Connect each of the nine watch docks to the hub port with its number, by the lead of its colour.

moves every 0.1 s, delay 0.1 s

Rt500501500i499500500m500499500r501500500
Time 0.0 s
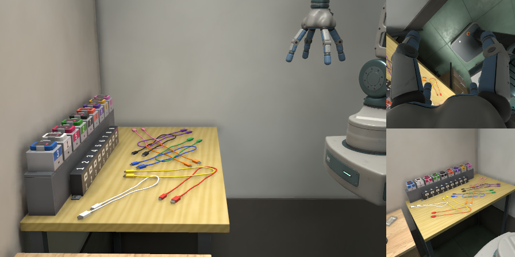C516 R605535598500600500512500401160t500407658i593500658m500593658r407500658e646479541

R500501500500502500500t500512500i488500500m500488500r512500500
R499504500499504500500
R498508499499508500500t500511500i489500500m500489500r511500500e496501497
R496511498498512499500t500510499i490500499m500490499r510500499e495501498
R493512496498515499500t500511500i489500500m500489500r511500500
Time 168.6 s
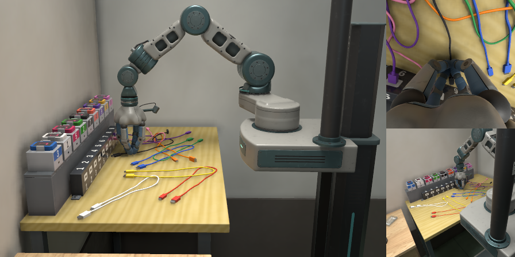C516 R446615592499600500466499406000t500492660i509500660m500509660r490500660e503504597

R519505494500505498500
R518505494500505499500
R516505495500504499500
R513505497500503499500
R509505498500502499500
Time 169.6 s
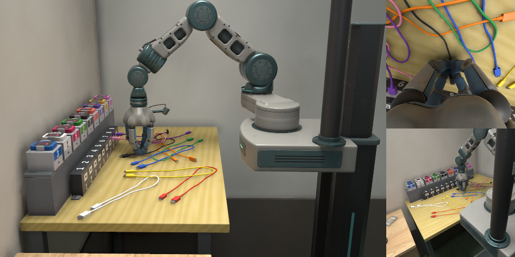C516 R454615589499600500457499410000t500492660i509500660m500509660r490500660e507501596

Rt500520487i471500479m500471479r530500479
R503504500500500499500t500502494i493500492m500494492r507500492
Rt500494496i510500498m500511498r490500498
R502504500t500491498i510500498m500512498r489500498
Rt500490500m500512499r489500499
Ri507500501r491500500
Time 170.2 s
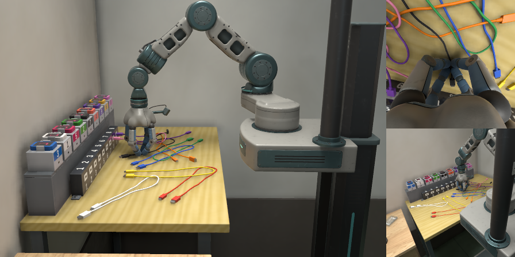C516 R454616589500600500458500409015t500484657i517500657m500518657r482500657e507501596

Rt500495501i506500501r493500500
R501501500t500496501
R501500500i505500501m500499501r499500501
R501498500t500501500i498500499m500498499r502500499
R501493500t500505498i491500497m500492497r509500497
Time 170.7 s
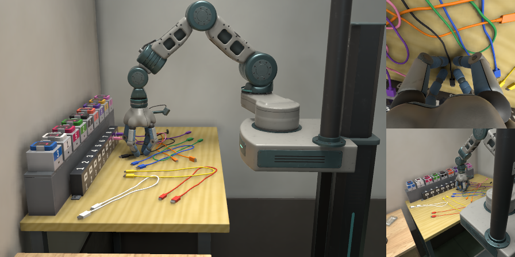C516 R455615589500600500458500409023t500479657i522500657m500522657r477500657e507501596

R500487500t500510496i484500493m500487494r514500494
R500480500t500508496i486500494m500488494r513500494
R500476500t500495502i506500503m500504503r497500503
R500476500r492500505
R500480500
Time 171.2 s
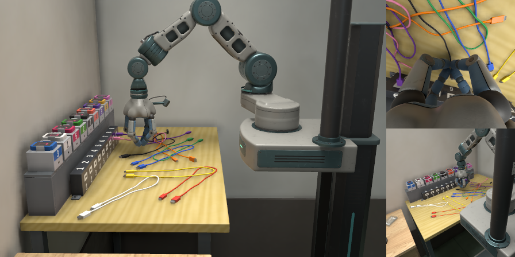C516 R455605589500600500457500410016t500482656i515500656m500517656r484500655e512496596

R500486500i505500502
R500492500
R500497500
R499499500
hold
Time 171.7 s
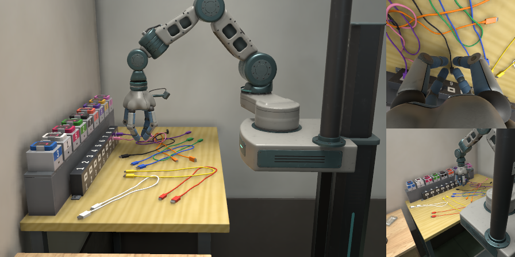C516 R455601589500600500457500410021t500480657i520500657m500520657r480500657e513494596

hold
R501500500499502500500t500497500i504500500m500503500r497500500
R502500499499505500500
R502499499498509501500i503500500
R501499499496512501500
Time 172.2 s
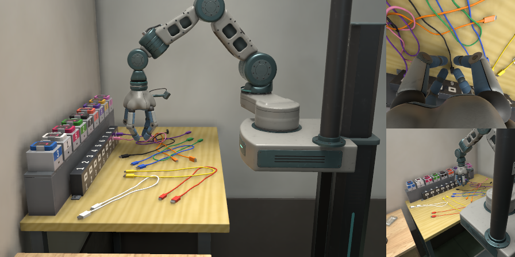C516 R455601589499600498451498413027t500477657i523500657m500523657r477500657e514494597

R501498499495515501500
R501498499494517501500
R500499499494518501500
R500499500494518501500
R499499500495517501500
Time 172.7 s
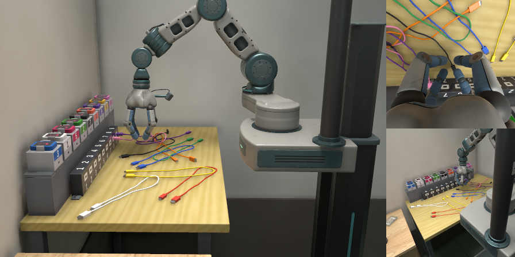C516 R455600588496599489427489432027t500477657i523500657m500523657r477500657e516493600

R499499499495517501500e508502506
R499499499494518501500
R499499500494518501500
R498499500494517502500
R498499500494517501500
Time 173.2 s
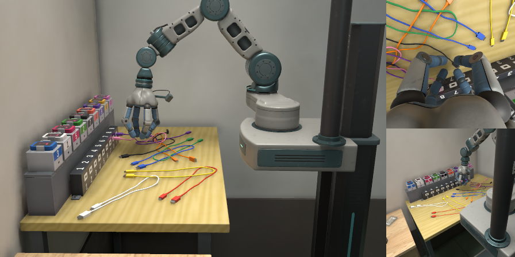C516 R454600587489598482410482460027t500477657i523500657m500523657r477500657e519493603

R499499500494517501500
R498500500495518501500
R498500500495518501500
R498499500494517501500
R498500501494517501500
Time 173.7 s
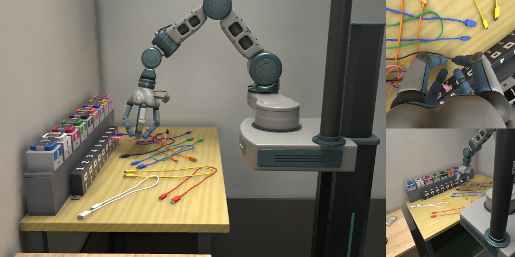C516 R453599587481595477403478493027t500477657i523500658m500523657r477500657e522492605

R498500501495518501500
R498499500495518501500
R498499500494517502500
R498500501494517502500
R498500502495517501500
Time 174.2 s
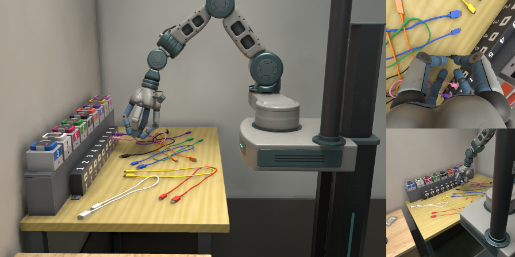C516 R452599588470592475406477527027t500477657i523500658m500523657r477500657e524491606

R498500502495517501500
R497501502494518501500
R498501502494518501500
R498501502495517501500
R499501502495516501500
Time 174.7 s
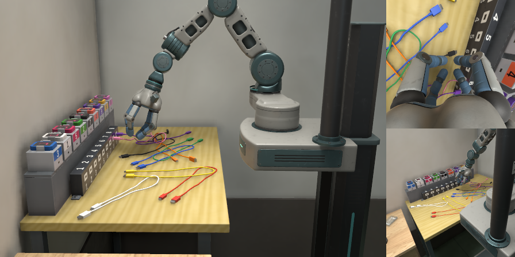C516 R450599589462589477420481557027t500477657i523500657m500523657r477500657e526490605

R499501502495515501500
R500501502496512501500
R500501501497509500500
R500501500498506500500e504502499
R500501500499504500500
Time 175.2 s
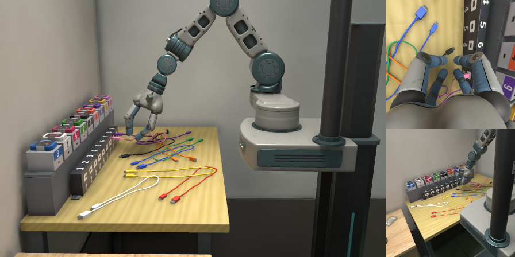C516 R450600589456588479434485573027t500477657i523500657m500523657r477500657e527490605

hold
hold
hold
R496502499500500502500
R492505497499500504500
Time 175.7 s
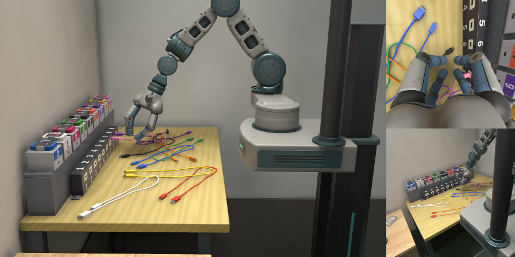C516 R449600589455587480435484575027t500477657i523500657m500523657r477500657e527491605

R489511495497499508500
R487515494495499512500
R489517496494499513500
R491516497495499512500
R493515498496500509500
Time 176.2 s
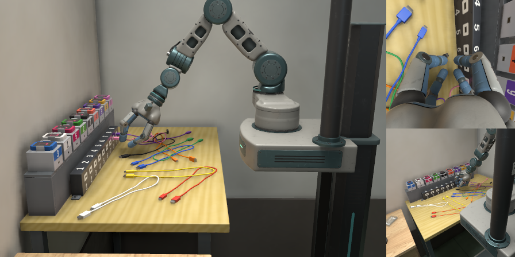C516 R443607587441576472438479575027t500477657i523500658m500523657r477500657e521498607

R496514499498500506500
R497512499
R498509499
R499506499499500500500
R500504500
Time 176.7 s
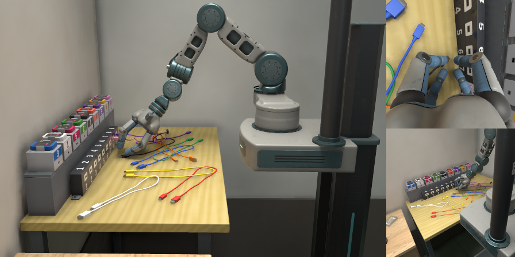C516 R441613586437572471439477576027t500477657i523500658m500523657r478500657e516503609

hold
Rr498500501
Rr497500501
Rr496500501
Rt500504500i495500500m500495500r502500501
hold
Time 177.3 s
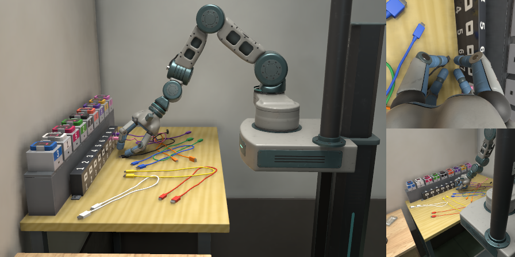C516 R441613586437572471439477576026t500477657i523500658m500523657r479500656e516504609

Rt500504500i495500500m500495500
Rt500505500i495500500m500495500r503500501
Rt500499500i495500500m500495500r504500500
Rt500499500i495500500m500495500r505500500
Ri495500500m500495500r506500500
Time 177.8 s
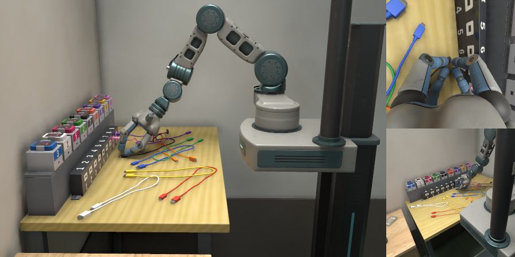C516 R441613586437572470439477576016t500480658i515500658m500515658r483500658e516504609

Ri495500500m500495500r506500500
Ri495500500m500495500r506500500
Ri494500500m500494500r506500500
Ri494500499m500494499r507500499
Rt500505498i492500496m500492496r508500496
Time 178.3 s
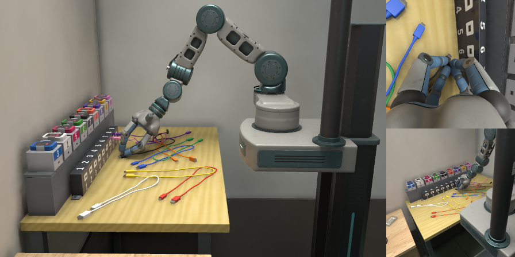C516 R441613586437572470439477576013t500479658i511500659m500511659r488500659e516504609

Rt500514493i480500486m500479486r521500486
Rt500522488i469500476m500468476r532500476
Rt500524486i466500474m500465473r534500474
R500501500i468500475
Rr532500475
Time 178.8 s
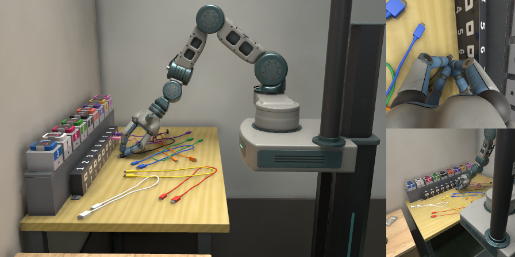C516 R441613586437572470439477576011t500480657i507500657m500510658r491500657e516504609

hold
hold
R500501500
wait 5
R500499500
R500497500
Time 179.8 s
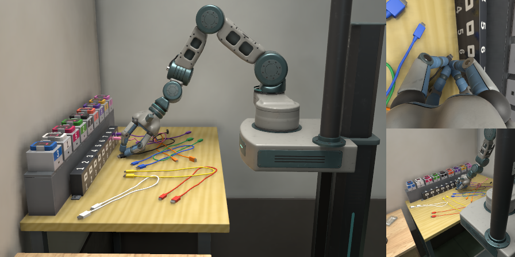C516 R441613586437572470439477576011t500480657i507500656m500510658r491500657e516504609

R500495500
R499494500
R498490499
R497486499
R496484498
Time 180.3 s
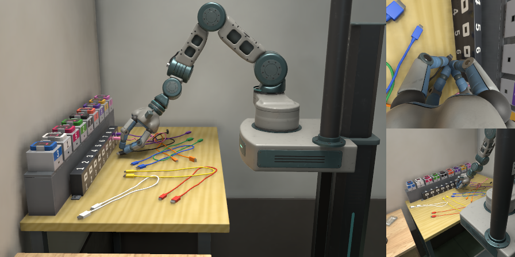C516 R441609586437572470439477576011t500480657i507500656m500510658r491500657e518501608

R495484498
R495488498
R496493499
R498497499
hold
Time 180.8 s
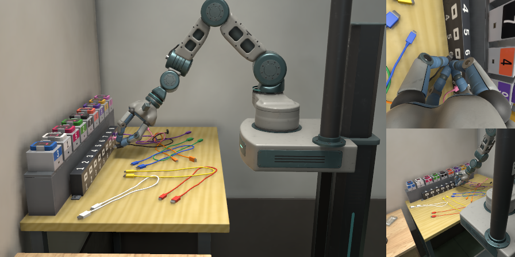C516 R439604585437572471439477576011t500480657i507500656m500510658r491500657e520498607

hold
hold
R500494501499502500500
R502488501498504499500
R504484502496508498500
R506484504494511498500
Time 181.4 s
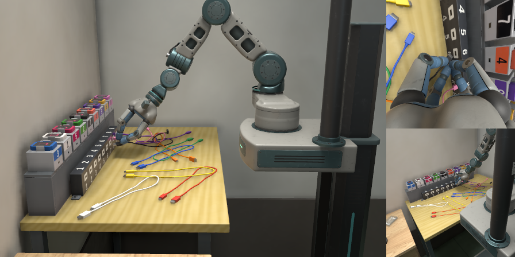C516 R439600585436572472442480579011t500480657i507500656m500510658r491500657e523495607

R507487506492513497500
R508491508491515497500
R508496509491516498500e513497499
R507500510491516498500
R505503510491516498500
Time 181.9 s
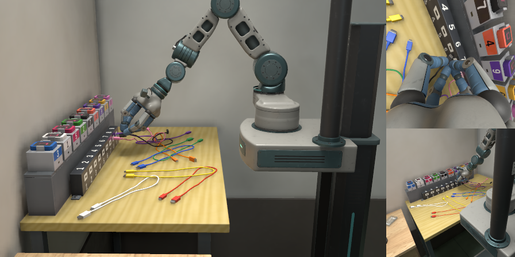C516 R443596589433571478464495593011t500480657i507500656m500510658r491500657e530492606

R502508510491515499500
R498512509492513499500
R495514509494512499500
R490515506496508500500
R489515503498505500500
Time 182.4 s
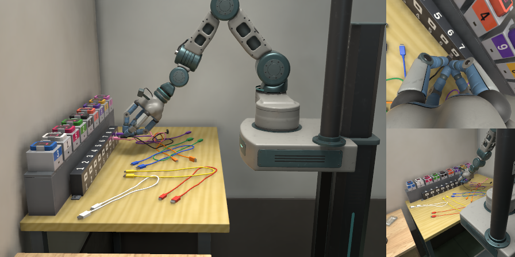C516 R442601594430570485488509599011t500480657i507500656m500510658r491500657e525495606

R490511502499502500500
R493506501
R497503500
hold
hold
